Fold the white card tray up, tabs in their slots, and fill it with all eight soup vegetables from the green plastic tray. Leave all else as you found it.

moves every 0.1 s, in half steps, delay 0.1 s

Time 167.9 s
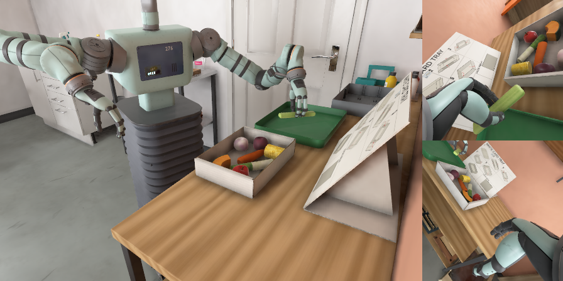C528 R430573404500600500589500454065t513500605i518577606m504578605e341519439 L566590459497600501486499599019t512478604i517447605m503446605e555582543

L420496430498540502500e481500427
L420500432500538502500e477498425
L420500432500538502500e471496426
L420502432498538504500
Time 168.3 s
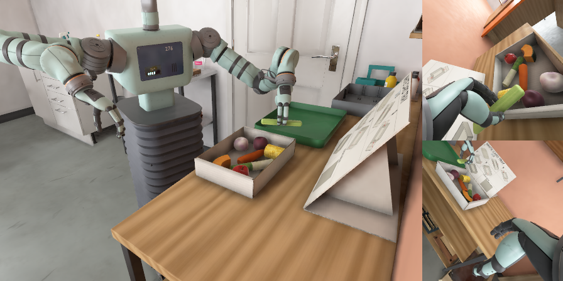C528 R430573404500600500589500454065t513500605i518577606m504578605e341518439 L548590443497600502516498599019t512478604i517447605m503446605e550581526

L420504432498538504500
L421512434498538502500
L429520439498534502500
L458534463498520502500t501489497
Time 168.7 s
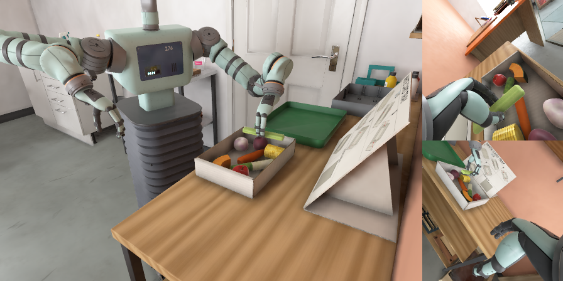C528 R430573404500600500589500454065t513500605i518577606m504578605e341518439 L530593428495600503544500590019t512478604i517447605m503446605e542578511

L489546491498506500500
L504550502e479526504
L505544505500500500500
L504530502
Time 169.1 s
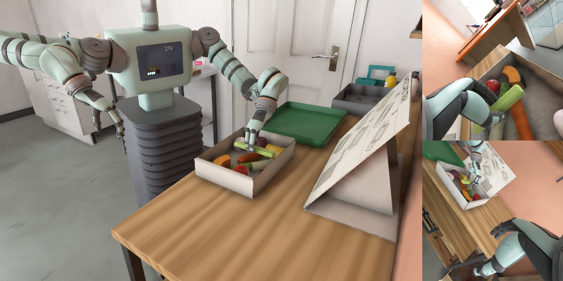C528 R430573404500600500589500454065t513500605i518577606m504578605e341518439 L527603424495600503549500587019t512478604i517447605m503446605e537583511

L500516502t501492498i500505498m500503499
L500506502t500497500i500502500m500501500
Lt500501500i500499500m500499500
Lt500501500i500499500m500498500
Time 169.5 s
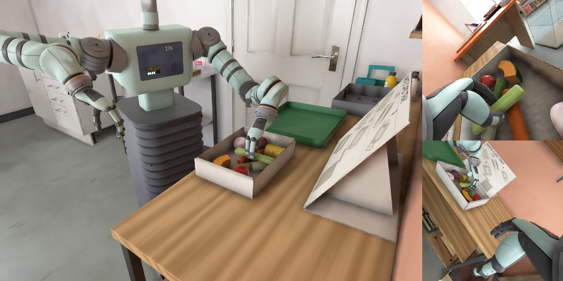C528 R430573404500600500589500454065t513500605i518577606m504578605e341518439 L527607424495600503549500587020t512479605i517447605m503445605e537584511

Lt500501500i500498500m500498500
Lt500502500i500497500m500497500
Lt500505500i500493500m500494500
Li500493500
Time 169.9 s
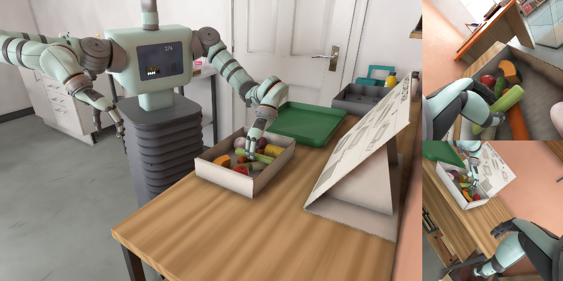C528 R430573404500600500589500454065t513500605i518577606m504578605e341518439 L528607424495600503549500587025t512481605i517444605m503442605e537584511

Lt500502500m500496500
hold
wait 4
L502496504
hold
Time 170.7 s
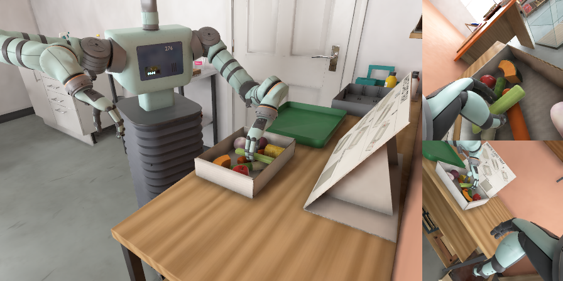C528 R430573404500600500589500454065t513500605i518577606m504578605e341518439 L528607424495600503549500587034t512484605i518438605m503437605e537584511

hold
hold
L500476502
L500452502
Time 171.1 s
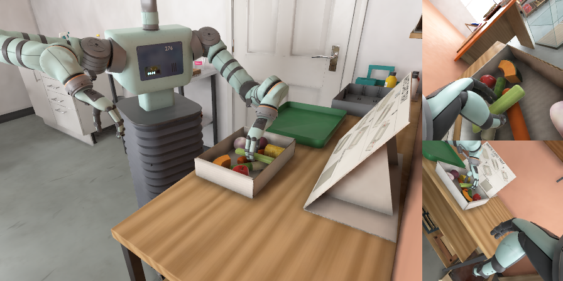C528 R430573404500600500589500454065t513500605i518577606m504578605e341518439 L528605424495600503549500587034t512484605i518438605m503437605e537583511

L502432504
L501418506t501502500i500498500m500498500
L502410514500496500500t501507500i500492500m500492500
L505410529500490500500t500513500i500487500m500487500
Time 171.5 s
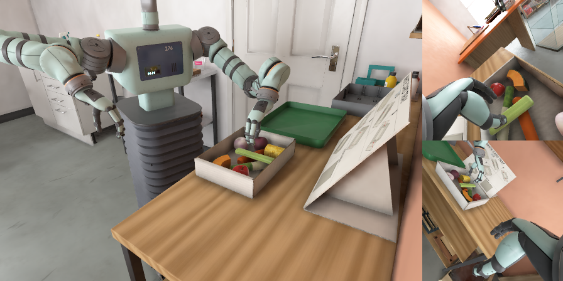C528 R430573404500600500589500454065t513500605i518577606m504578605e341518439 L528588425496600503548500588039t513486605i518435605m503435605e542576509

L505432557500478500500t500516500i500484500m500484500e534492532
L508460584500468498500t500516500i500485500m500485500
L511478594500466498500
L511486596500464498500
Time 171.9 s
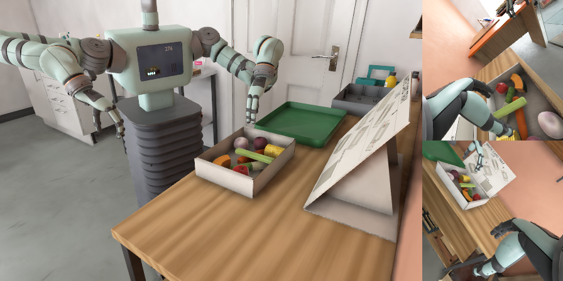C528 R430573404500600500589500454065t513500605i518577606m504578605e341518439 L529578440497600501529500596076t513505605i518416606m503417606e551575521

L511488596500464498500e535500579
L509486594500464498500e533494578
L509488594502464498500e533482578
L511488594502464498500e533472580
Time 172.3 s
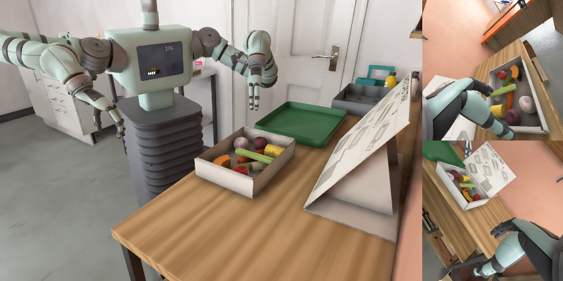C528 R430573404500600500589500454065t513500605i518577606m504578605e341518439 L532576461499600500501500600078t513506605i518415606m503415605e559574539

L509486594500464498500e530464582
L510488588500466498500e527460580
L505492555502480500500e514472548
L502496520
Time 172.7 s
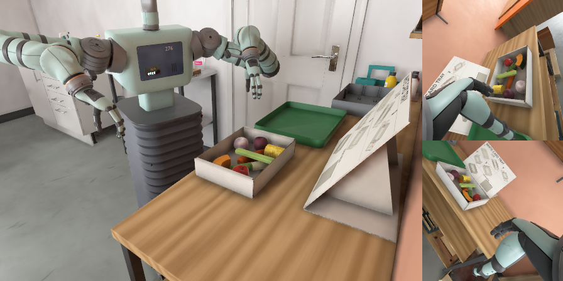C528 R430573404500600500589500454065t513500605i518577606m504578605e341519439 L533573478500600499479501598078t513506605i518415606m503415605e564567554

hold
hold
hold
hold
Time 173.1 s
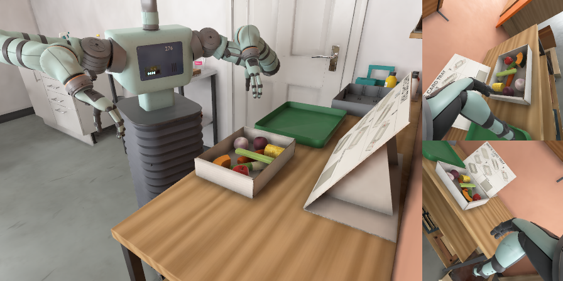C528 R430573404500600500589500454065t513500605i518577606m504578605e341519439 L533573478500600500479500598078t513506605i518415606m503415605e564566555

hold
hold
hold
hold
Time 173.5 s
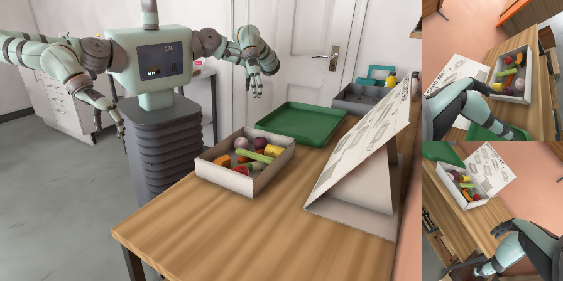C528 R430573404500600500589500454065t513500605i518577606m504578605e341518439 L533573478500600500479500598078t513506605i518415606m503415605e564566555

hold
hold
hold
hold
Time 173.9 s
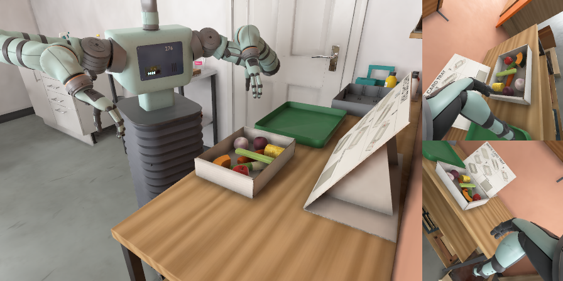C528 R430573404500600500589500454065t513500605i518577606m504578605e341518439 L533573478500600500479500598078t513506605i518415606m503415605e564566555

hold
hold
hold
hold
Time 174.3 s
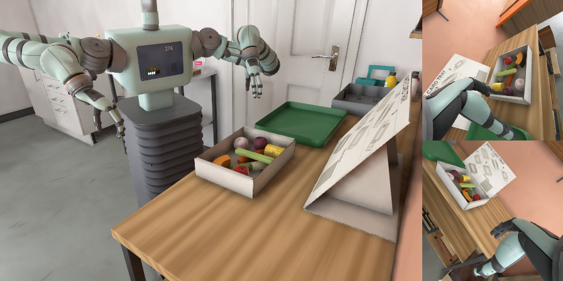C528 R430573404500600500589500454065t513500605i518577606m504578605e341518439 L533573478500600500479500598078t513506605i518415606m503415605e564566555

done
